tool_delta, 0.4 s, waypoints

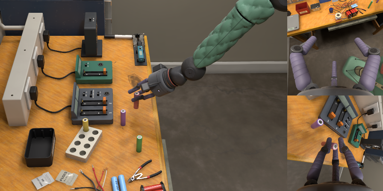R 6 870 1009, -74 65 20, -62 -76 17, 22. L 500 674 395, -80 59 10, -11 -31 94, 102. Camera 964, 3 65 76, 100 -4 0

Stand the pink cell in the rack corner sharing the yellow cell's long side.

R572576491500510492498 L500500500500500500500
